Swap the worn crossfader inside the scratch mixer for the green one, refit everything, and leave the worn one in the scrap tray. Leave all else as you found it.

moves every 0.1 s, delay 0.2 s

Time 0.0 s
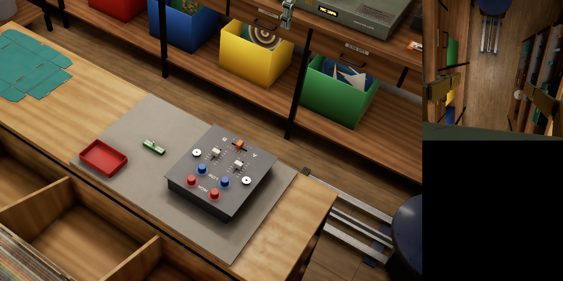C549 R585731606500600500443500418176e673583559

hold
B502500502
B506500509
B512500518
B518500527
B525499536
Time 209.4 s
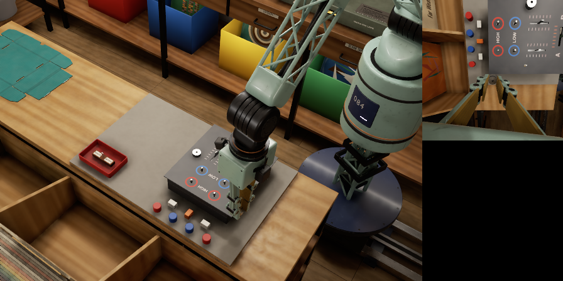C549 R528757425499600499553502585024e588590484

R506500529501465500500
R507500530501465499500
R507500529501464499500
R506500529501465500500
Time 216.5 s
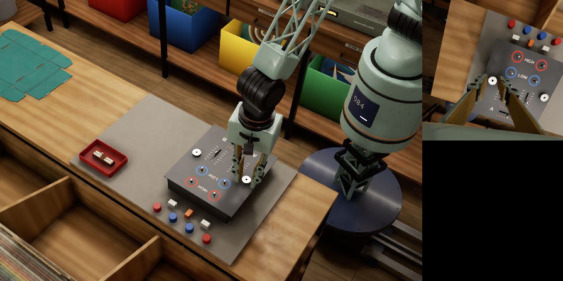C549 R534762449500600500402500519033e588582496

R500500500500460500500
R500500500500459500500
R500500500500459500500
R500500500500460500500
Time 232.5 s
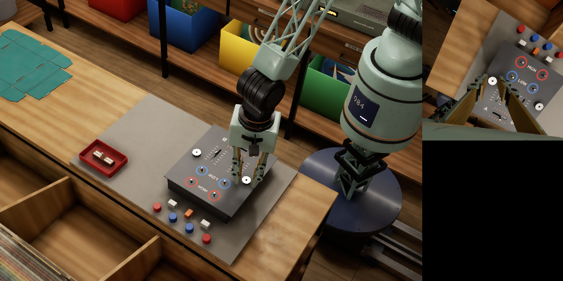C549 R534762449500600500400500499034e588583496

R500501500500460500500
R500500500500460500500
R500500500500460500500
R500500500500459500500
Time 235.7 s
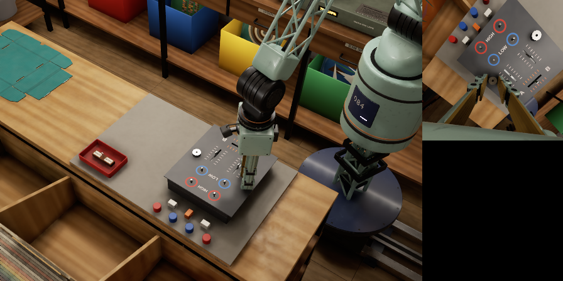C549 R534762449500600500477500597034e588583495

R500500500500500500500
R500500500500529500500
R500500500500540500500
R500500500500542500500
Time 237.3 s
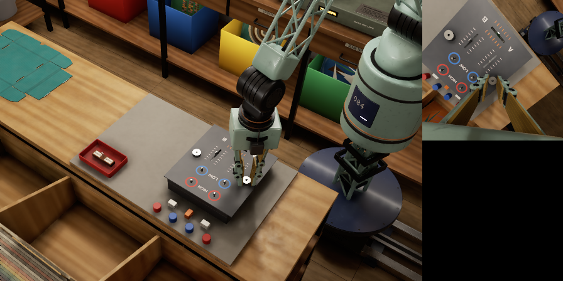C549 R534762450500600500600500493024e588583495

R500500499500540500500
R500500499500540500500
R500500499500541500500
R500500499500541500500
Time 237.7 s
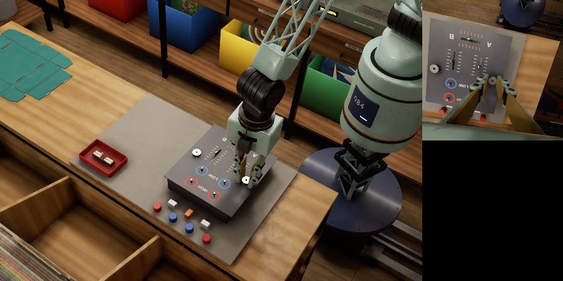C549 R534762450500600500572500431024e588583495

R500500499500540500500
R500500499500540500500
R500500499500541500500
R500500499500541500500
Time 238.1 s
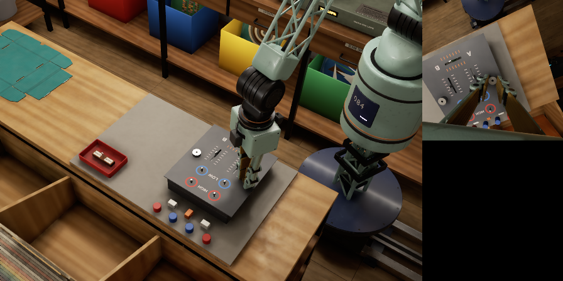C549 R534762450500600500519500402024e588583496

R500500499500541500500
R500500499500540500500
R500500499500540500500
R500500499500541500500
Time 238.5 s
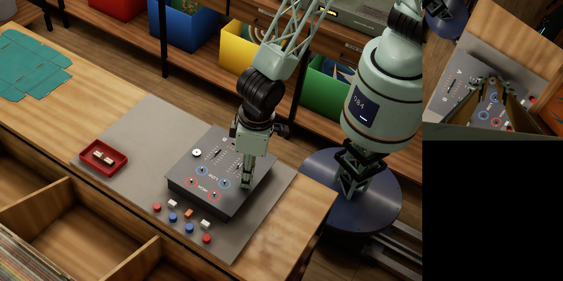C549 R534762450500600500465500406024e588583495

R500500499500541500500
R500500500500541500500
R500500500500541500500
R500500499500540500500
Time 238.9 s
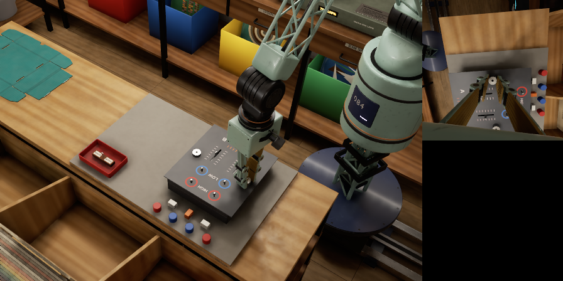C549 R534762450500600500417500444024e588583496

R500500499500540500500
R500500499500541500500
R500500500500541500500
R500500500500541500500
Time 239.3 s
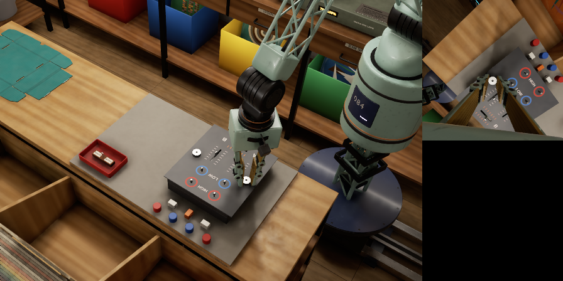C549 R534762450500600500400500510024e588583495

R500500500500540500500
R500500499500532500500
R500500499500517501500
hold
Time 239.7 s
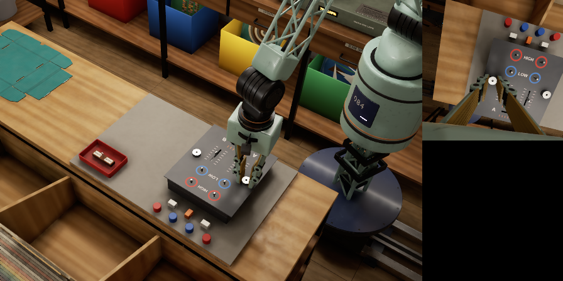C549 R534762450500600500417500555024e588583495

hold
R500500500500483500510
R500500500500466500509
R500500500500459500500
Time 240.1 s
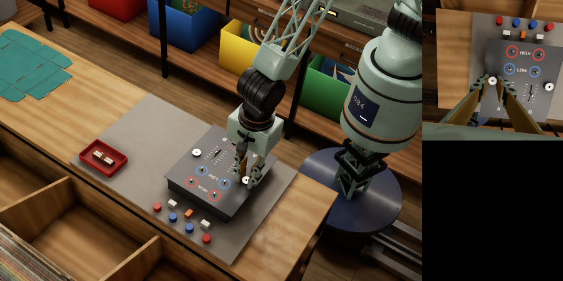C549 R534762450500600500414500552024e588583496

R500500500500459500500
R500500500500460500500
R500500500500460500500
R500500500500460500500
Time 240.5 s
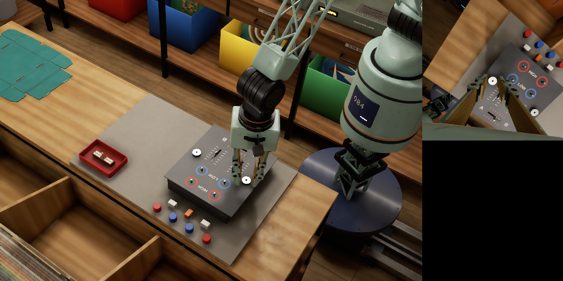C549 R534762449500600500401500485033e588583496

R500500500500460500500
R500500500500460500500
R500500500500460500500
R500500500500460500500
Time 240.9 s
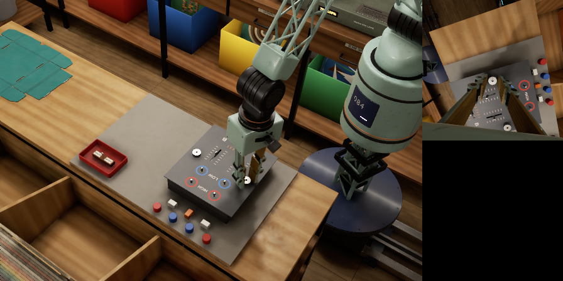C549 R534762449500600500422500437033e588583496

R500500500500460500500
R500500500500461500500
R499500500500461500500
R499500500500460500500
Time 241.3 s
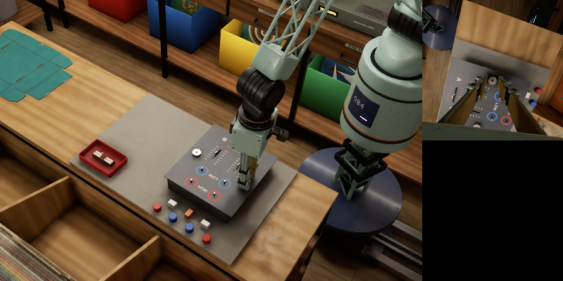C549 R534762449500600500472500404033e588583496

R500500500500460500500
R501500500500460501500
R500500500500460501500
R500500500501460500500
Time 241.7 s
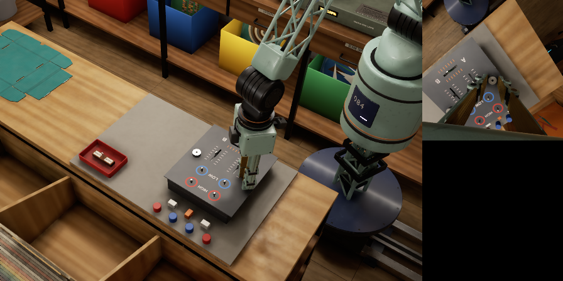C549 R534762449500600500532500405033e588583496

R500500500501460500500
R500500500500460500500
R500499500500460500500
R500500500500461500500
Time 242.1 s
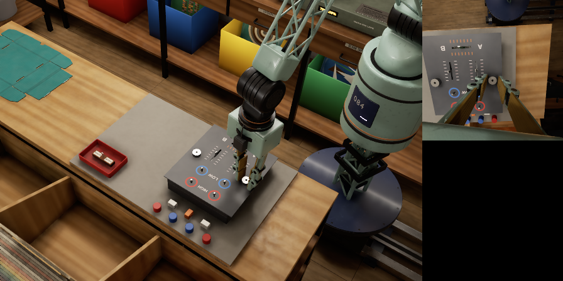C549 R534762450500600500585500447033e588583495

R500500500500461500500
R500500500500460500500
R500500500500460500500
R500500500500460500500
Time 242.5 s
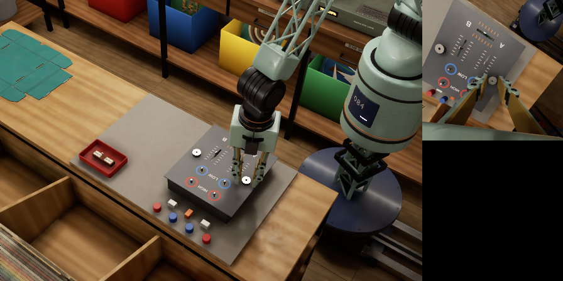C549 R534762449500600500600500504033e588583496

R500500500500460500500
R500500500500460500500
R500500500500460500500
R500500500500463500467
